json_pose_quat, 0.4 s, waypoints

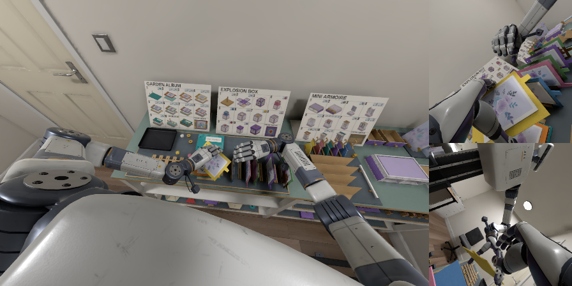R 438 38 219, -31 80 -51, -62 23 75, 20, tips 15 29 125, 21 64 125, 4 64 125, -12 65 122, -27 66 109. L 426 156 142, 46 -21 -86, -77 40 -50, 96, tips 15 17 119, 21 -116 118, 4 -112 121, -12 -113 118, -28 -106 101. Base. Head 21 55. Camera 118 25 771, 54 21 -82, 36 -93 0
{"right": {"position": [0.438, 0.038, 0.219], "rotation": [0.036, -0.373, 0.784, 0.494], "gripper": 0.020, "thumb": [0.015, 0.029, 0.125], "index": [0.021, 0.064, 0.125], "middle": [0.004, 0.064, 0.125], "ring": [-0.012, 0.065, 0.122], "little": [-0.027, 0.066, 0.109]}, "left": {"position": [0.426, 0.156, 0.142], "rotation": [0.146, -0.504, 0.823, -0.216], "gripper": 0.096, "thumb": [0.015, 0.017, 0.119], "index": [0.021, -0.116, 0.118], "middle": [0.004, -0.112, 0.121], "ring": [-0.012, -0.113, 0.118], "little": [-0.028, -0.106, 0.101]}, "base": [0.000, 0.000, 0.000], "head": [0.364, 0.958]}

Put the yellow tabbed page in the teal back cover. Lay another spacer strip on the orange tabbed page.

{"right": {"position": [0.433, 0.034, 0.208], "rotation": [0.100, -0.284, 0.901, 0.311], "little": [-0.027, 0.067, 0.109]}, "left": {"position": [0.445, 0.178, 0.103], "rotation": [0.076, -0.663, 0.735, -0.118], "thumb": [0.013, 0.014, 0.120], "index": [0.021, -0.109, 0.121], "ring": [-0.012, -0.109, 0.120], "little": [-0.027, -0.106, 0.101]}}
